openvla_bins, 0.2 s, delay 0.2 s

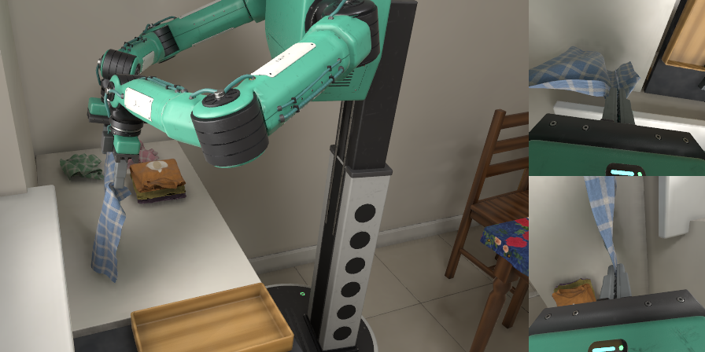R -388 -68 1259, -27 88 39, -88 -6 -47, 2. L -322 12 1127, -23 88 41, 38 47 -80, 2. Base. Camera 1633, 7 -87 -49

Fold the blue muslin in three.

141 140 140 128 127 130 0 141 139 140 128 128 128 1 128 128 128
